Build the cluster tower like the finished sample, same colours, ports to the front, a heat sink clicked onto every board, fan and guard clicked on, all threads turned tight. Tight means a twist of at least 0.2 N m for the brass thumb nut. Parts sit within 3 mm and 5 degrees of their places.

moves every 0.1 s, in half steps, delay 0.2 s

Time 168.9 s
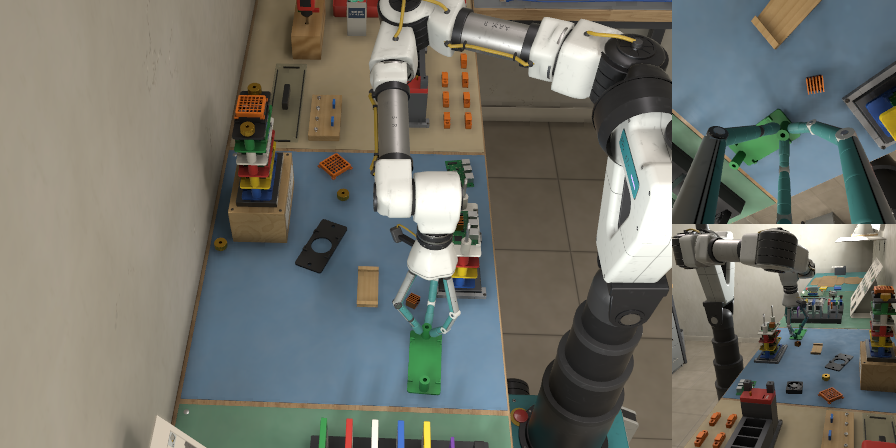C549 R536816454498598480597507525013t500487699i510506699m489507699e530720553

R487398552
R486396565500498500500
R490398574t500507498i493495497m508494497
R493400579t500508497i491494496m509493496
R501402582500496500500m510493496
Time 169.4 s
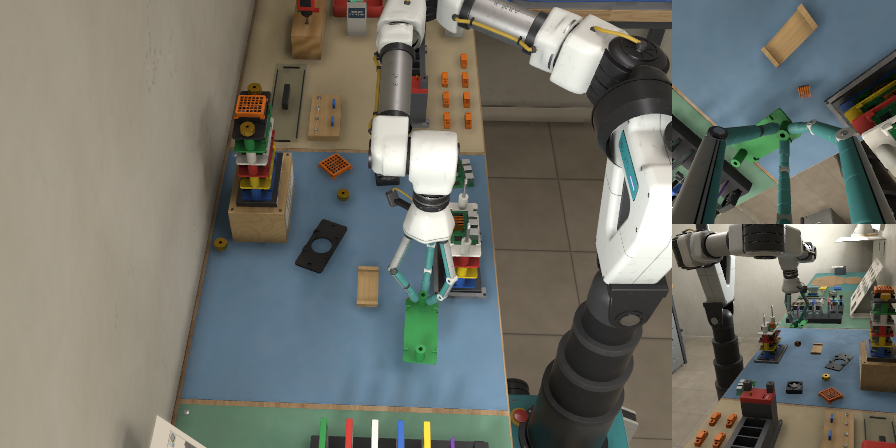C549 R533798462498598480597507525013t500487699i510506699m488507699e537709563

R508404584i492494497
R518408587e594476578
R526412587502498499500
R535416587502498499500
R543420585
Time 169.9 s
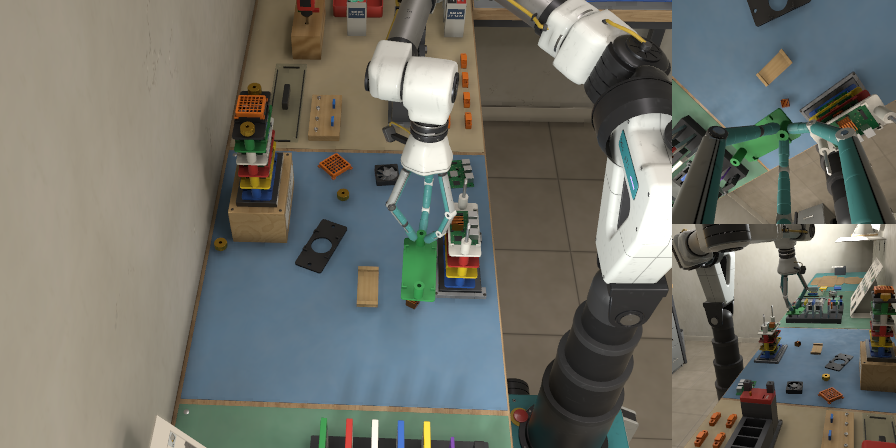C549 R533778480498598480596507527012t500487699i510506698m488507699e554703580

R556426583500496500500
R569436582
R578460577
R581484567
R563512544
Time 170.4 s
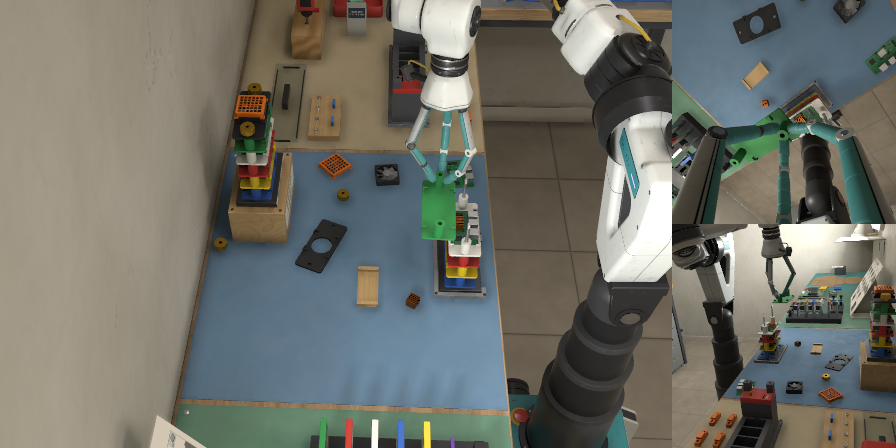C549 R543761499499598480595507529012t500487699i510506698m488507699e577702594

R541528524t500507498i494495498m508494497
R519526507t500505499i496496499m507495498
hold
hold
Rt500506498i495496498m506495497
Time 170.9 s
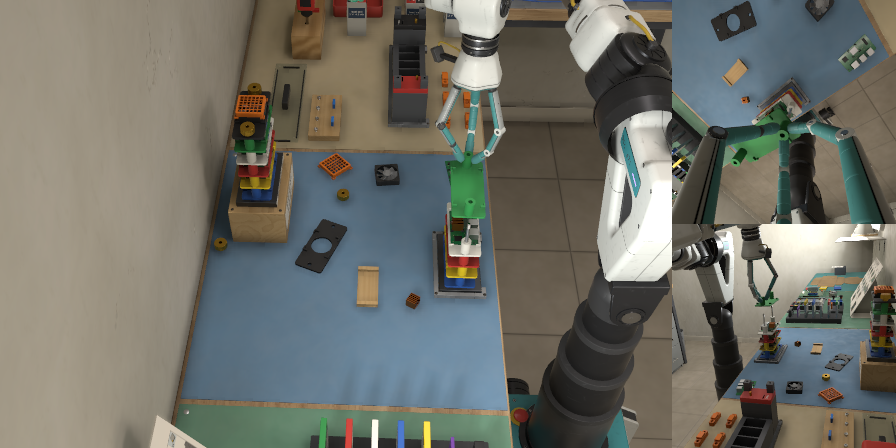C549 R555763509499598480595507529013t500487699i510506698m488507699e593708601

hold
R501500496
R501508496496500499500
R503518497494500501500
R504524499490500500500
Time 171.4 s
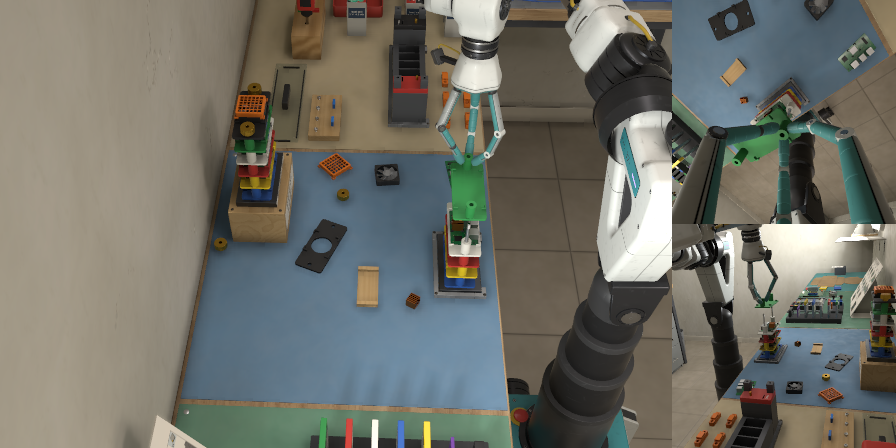C549 R555763509499598480595507529013t500487699i511506699m489507699e593708601

R504524499490500500500
R502516499
R501508496496500501500
hold
R503498497
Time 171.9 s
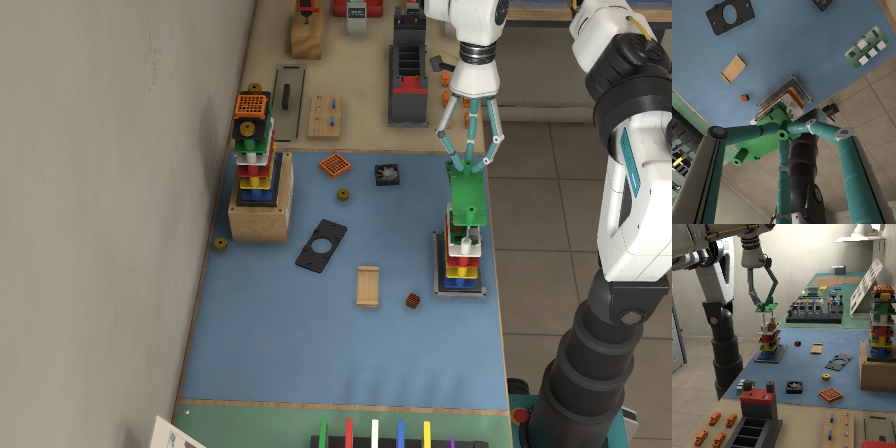C549 R556768508499597475595508529013t500487699i511506699m489507699e598712602

hold
hold
R502500499
hold
R502504499
R502506499
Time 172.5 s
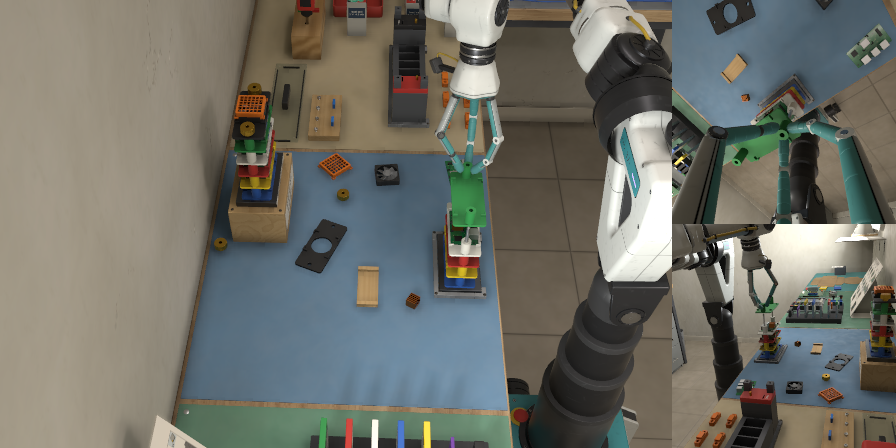C549 R555768508499596474595509529013t500487699i511506699m489507699e599713602

R503512497
R503514497
hold
hold
hold
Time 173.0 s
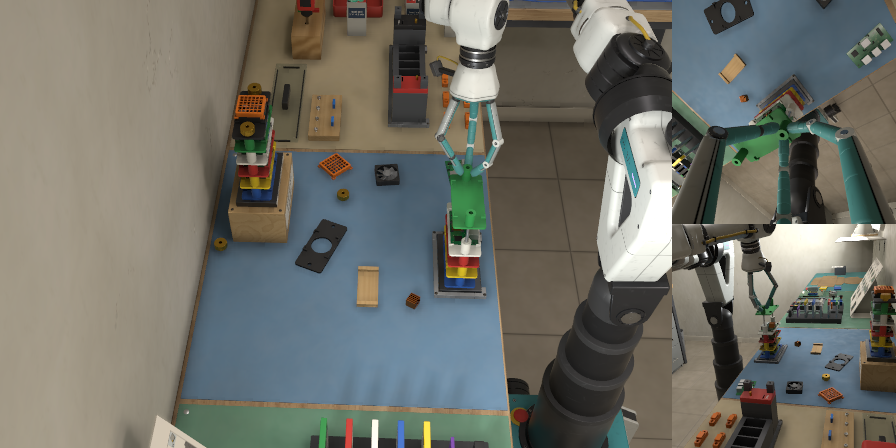C549 R556771508499596474595509529013t500487699i511506699m489507699e600713603

hold
R501500496500502500500
R501502496
R501506496
R501508496m506494497
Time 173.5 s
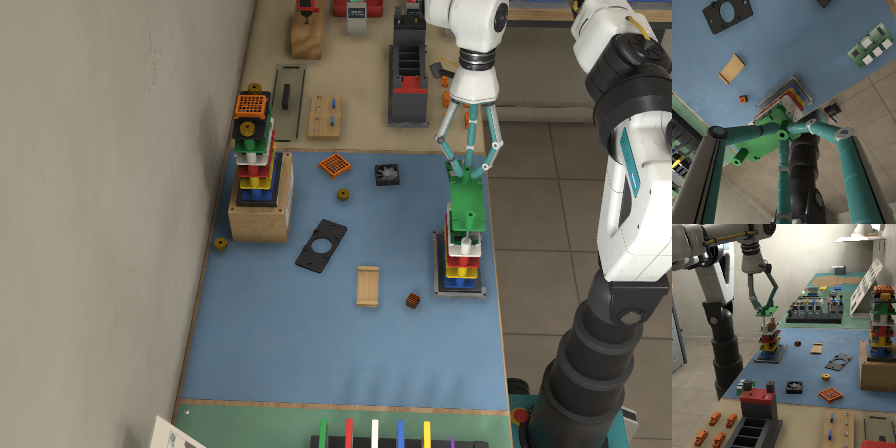C549 R556771508499596474596509528013t500487699i511506699m489507699e600713603

R503512497
R502512499
R502510499
hold
hold
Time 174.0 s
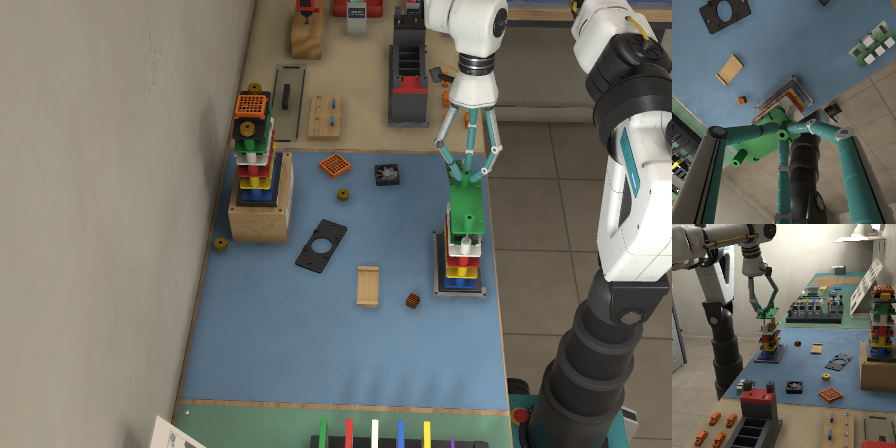C549 R556774508499596474596509528013t500486699i511506699m488506699e600714603

hold
R503494497
R503492497500498500500
R501490496
hold
R500496498500498500500
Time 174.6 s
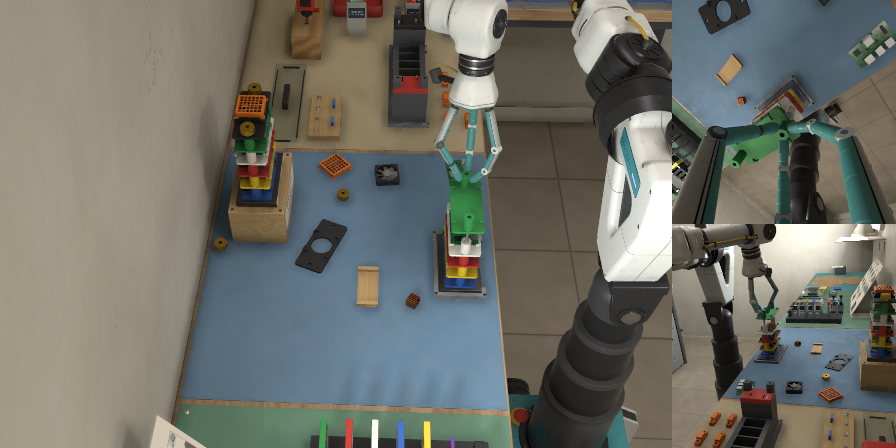C549 R556774508499596474596509528013t500486699i511506699m488506699e600714603

R502500499
R502504499
R503506497
hold
hold
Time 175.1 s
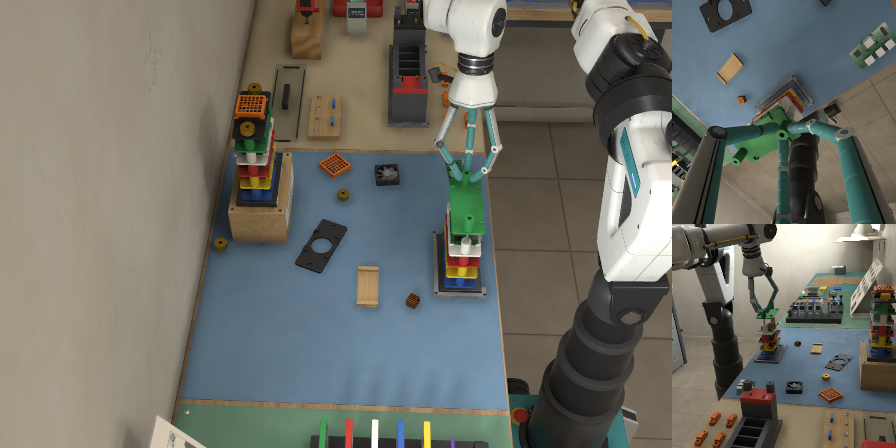C549 R556774508500596474595508529013t500486699i511506698m488506699e600714603

hold
R501514496
R500530498
R500538498
R502532499
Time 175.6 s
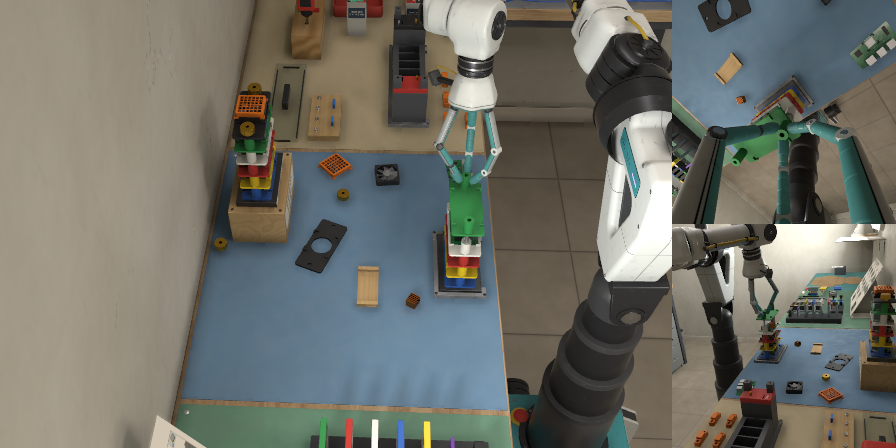C549 R555776508500596474595509529013t500486699i511505698m488506699e600714603

R503520497i496496499
hold
hold
hold
Rt500504499i498498499m503497498
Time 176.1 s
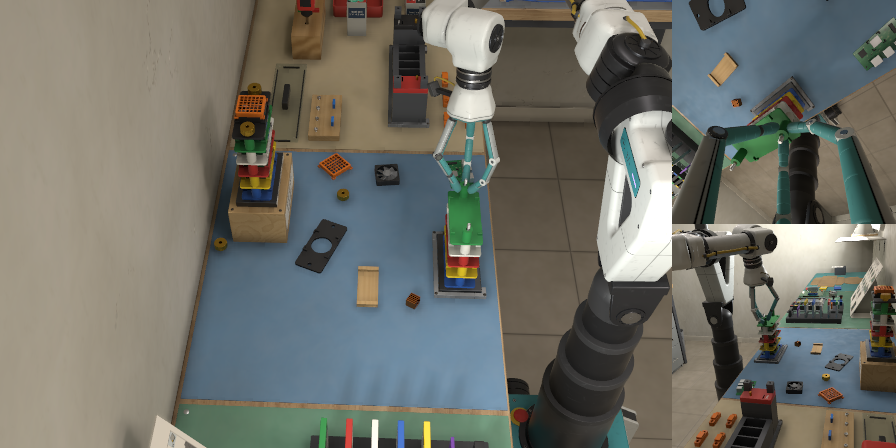C549 R555781508499596473595509529013t500486699i511505699m488506699e601716603

Rt500501500i500500501m501500500
Rt500499500i501500500m499500500
Rt500498500i502501500m499501500
Rt500498500m498501500
Rt500497500i503501500m498501500
Rt500495500i505503500m496502500
Ri505503500m496502500
Rm497502500
Rt500499500
Ri501501500
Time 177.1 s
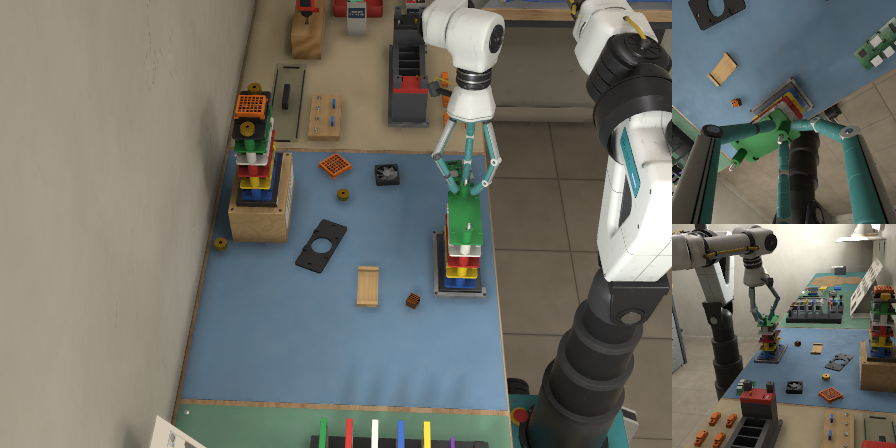C549 R556782508500596473595509529026t500480699i517509699m483509699e601716603

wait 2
R501476496
R501452496502498500500t500497500i503502500m497502500
R493420496501494502500t500496500
R481402493503486505500e479468493
R451410482504464509500t500499500e442458484
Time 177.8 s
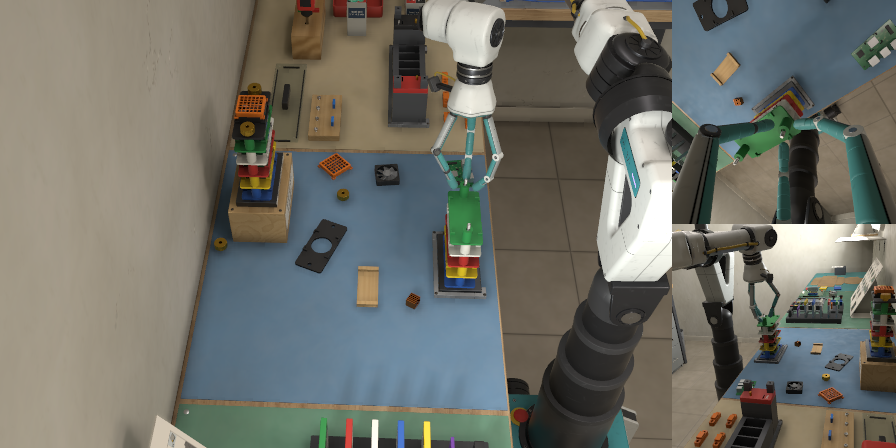C549 R555777508500597474595509530034t500477699i521512699m480511699e600715603

R425434470507444514500e411450470
R408470453508428516500
R411498442510422517500
R429522436510420517500
R446534433510420519500
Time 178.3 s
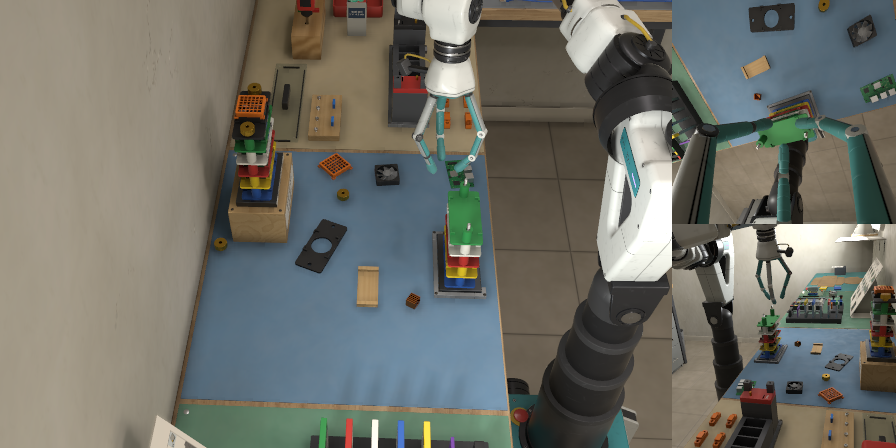C549 R542763504500597478579514560037t500475699i522512699m479512699e585706598

R461544433508420516500e417496451
R472548436508420516500
R482554440509420514500
R489558442509420513500
R495562445510420511500
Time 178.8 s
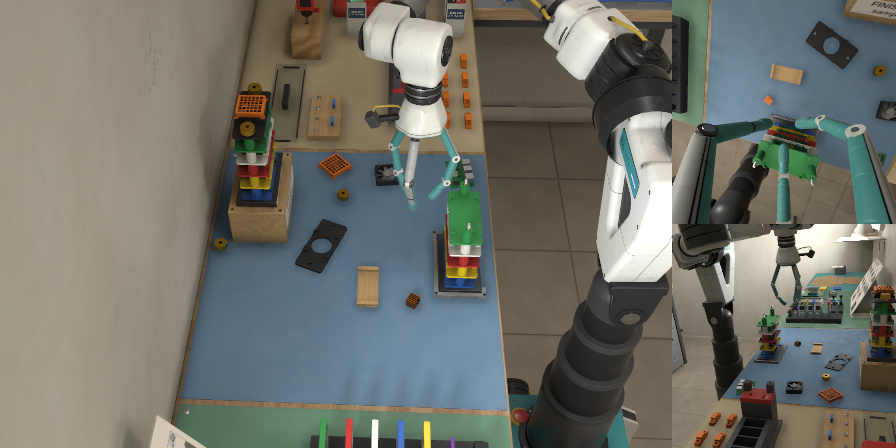C549 R531772491500599485530514594037t500475699i522512699m479512699e562703586

R499564446510420511500e440520449
R502570449508420508500e446522450
R504574450508420508500
R507584454509420506500
R508592457509420504500
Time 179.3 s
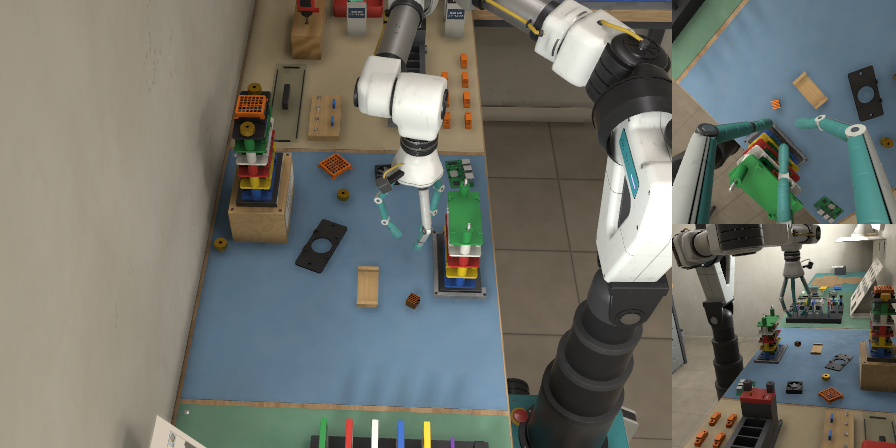C549 R530786480500600492470507595037t500475699i522512699m479512699e546706573

R509602463509422504500
R509604469508426502500
R507592479506444501500e477544468
R505570489504464501500e488532483
R503542495e497518497
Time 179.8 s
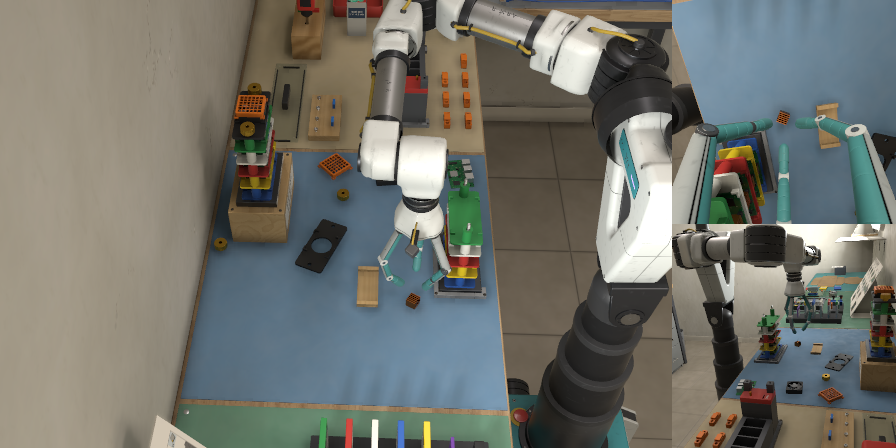C549 R531807473500600499423501564037t500475699i522512699m479512699e535716561

R504518499500494502500e502508500
hold
R502498499
R500496498500500500500
hold
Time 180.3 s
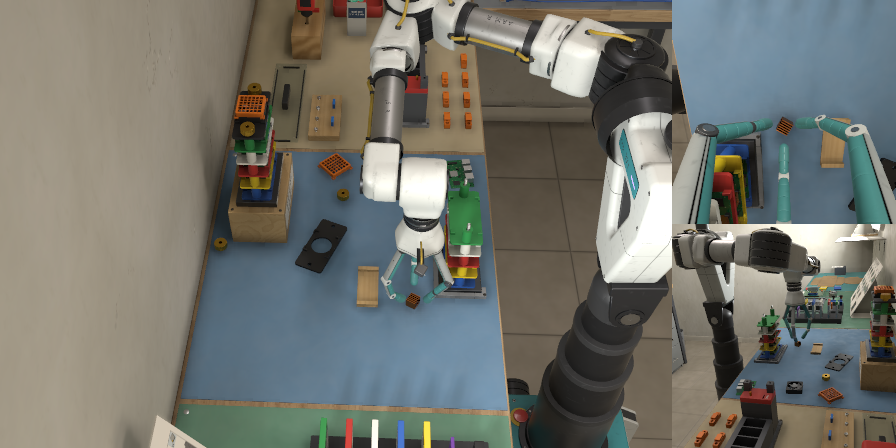C549 R531814472499600500416500555037t500475699i522512699m479512699e533720558

hold
R503510497
R503520495
R503530495500500498500
R503528495
R503520497
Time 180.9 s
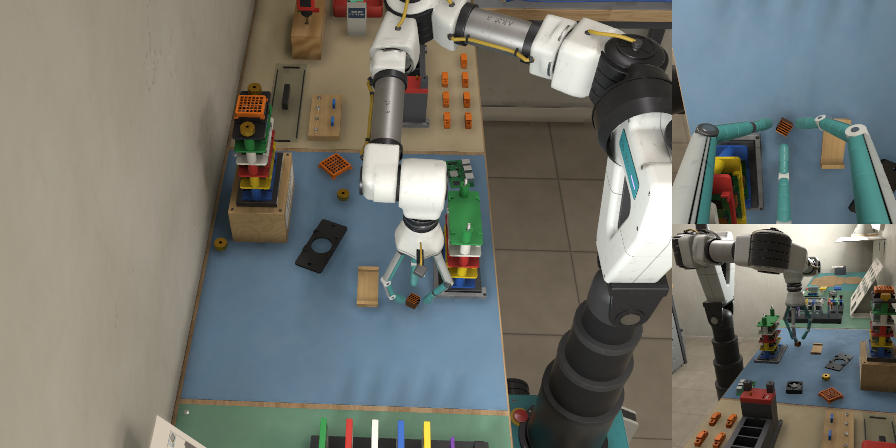C549 R531816472499600500416500555037t500475699i522512699m479512699e533720558

R502508499502500500500
hold
hold
hold
Rt500503500i498499500m502499500
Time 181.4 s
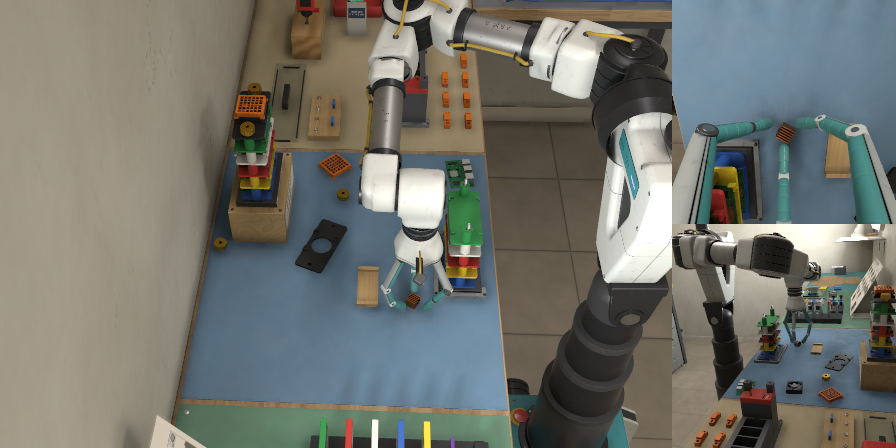C549 R531820472500600500416500555037t500475699i522512699m479512699e533723556

Rt500505500i496498500m503498500
Rt500505500m503498500
Rt500505500i497498500m503498500
Rt500505500i497498500m503498500
Rt500505500i497498500m503498500
Rt500505500i497498500m503498500
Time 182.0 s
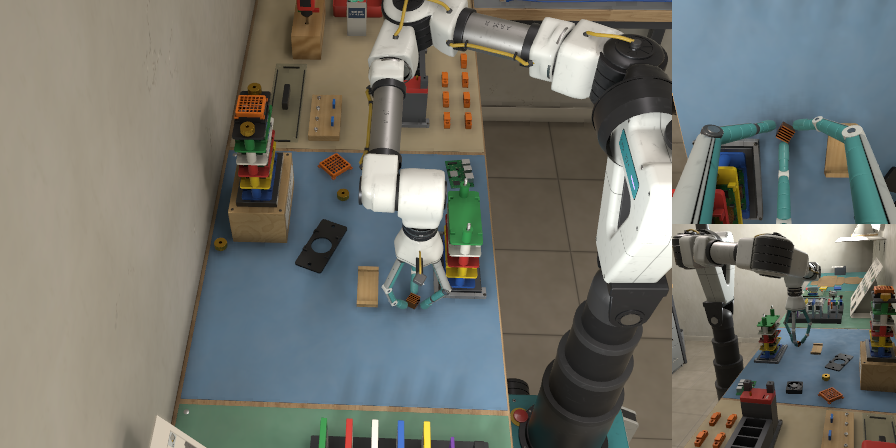C549 R531820472500600500416500555027t500481699i518510699m482510699e532723556

Rt500505500i496498500m504498500
Rt500505500i500501500m500501500
Rt500503498i495498498m505498498
Rt500507497i489493496m511494496
Rt500509496i483490494m517490494
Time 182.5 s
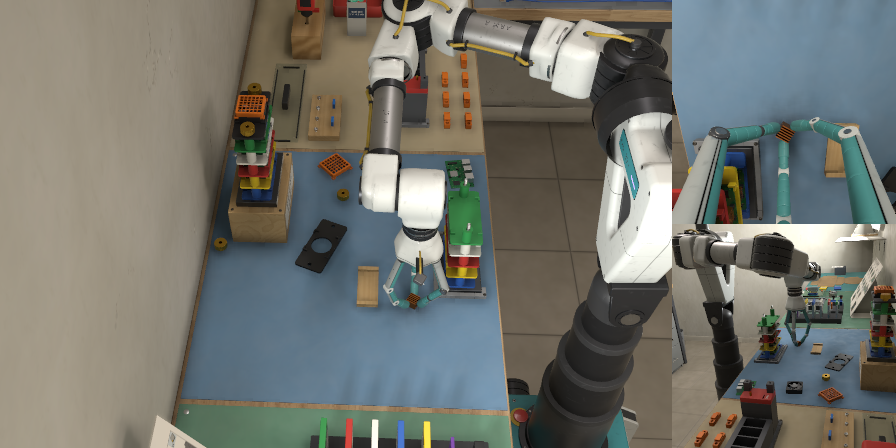C549 R531820472500600500416500555019t500488700i515509700m485508700e532723556

Ri484492494m516492494
Rt500509497
hold
hold
R499480504
R496464516500504500500
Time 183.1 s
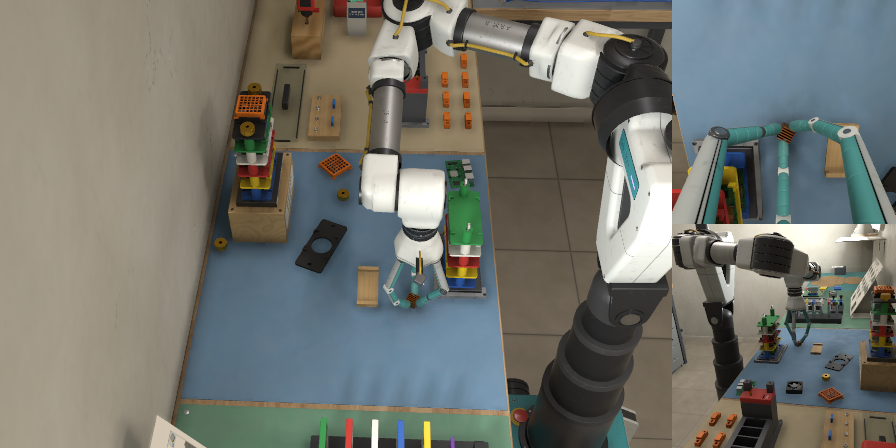C549 R531820472500600500416500555015t500490698i514507699m486507699e532723556

R492448543500522500500
R490446574500542500500
R492450595500560500500i484494494m516494494
R494456601500566500500
R499462598500570498500e584482588
